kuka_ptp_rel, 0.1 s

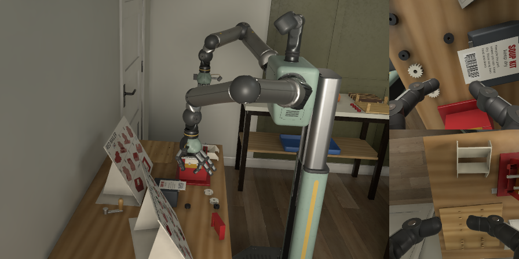R joints 138 55 -128 123 -78 23 62, 438 -301 309, 0 0 -100, 0 100 0, 27, tips 0 -23 129, 23 102 129, 0 21 130, -23 102 129. L joints 111 51 -124 113 -69 6 -50, 478 286 167, 0 -1 -100, 95 -33 0, 36, tips 0 28 145, 23 -103 129, 0 -26 147, -23 -102 129. Torso joints 811. Base. Camera 448 1793 909, 1 -94 -35, -100 -3 6

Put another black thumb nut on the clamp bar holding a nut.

R: PTP_REL {A1 -0.02, A2 -0.02, A3 -0.01, A4 -0.05, A5 0.01, A6 0.00, A7 -0.03}
R: GRIP(26.7)
L: PTP_REL {A1 -1.02, A2 1.35, A3 -0.15, A4 -0.57, A5 0.10, A6 -0.99, A7 5.69}
L: GRIP(36.4)
